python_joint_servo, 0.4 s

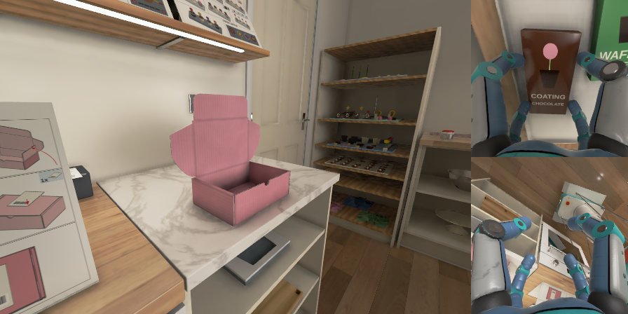R joints 93 57 -60 106 -72 103 101, 411 -183 284, -1 0 -100, -88 48 1, 61, tips 0 -38 123, 38 0 123, 0 37 123, -37 0 123. L joints 18 104 -74 58 -41 55 -119, 185 807 26, 0 1 -100, 41 -91 -1, 84, tips 0 50 124, 47 0 124, 0 -48 123, -46 0 124. Torso joints 482. Base. Head 24 14. Camera 161 38 257, 89 40 -24, 41 -91 0
right.servo_j([1.620, 0.993, -1.052, 1.851, -1.264, 1.797, 1.756])
right.gripper.move(0.061)
right.move_thumb(0.000, -0.038, 0.123)
right.move_index(0.038, 0.000, 0.123)
right.move_middle(0.000, 0.037, 0.123)
right.move_ring(-0.037, 0.000, 0.123)
left.servo_j([0.321, 1.813, -1.287, 1.020, -0.714, 0.964, -2.085])
left.gripper.move(0.084)
left.move_thumb(0.000, 0.050, 0.124)
left.move_index(0.047, 0.000, 0.124)
left.move_middle(0.000, -0.048, 0.123)
left.move_ring(-0.046, 0.000, 0.124)
torso.move(0.482)
base.move(0.000, 0.000, 0.000)
head.move(0.420, 0.243)

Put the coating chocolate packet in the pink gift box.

right.servo_j([1.622, 0.990, -1.053, 1.849, -1.264, 1.798, 1.757])
right.gripper.move(0.062)
right.move_thumb(0.000, -0.037, 0.123)
right.move_ring(-0.038, 0.000, 0.123)
left.servo_j([0.313, 1.783, -1.290, 1.002, -0.711, 0.954, -2.091])
left.gripper.move(0.094)
left.move_thumb(0.000, 0.053, 0.124)
left.move_index(0.054, 0.000, 0.124)
left.move_middle(0.000, -0.054, 0.123)
left.move_ring(-0.053, 0.000, 0.123)
head.move(0.418, 0.243)
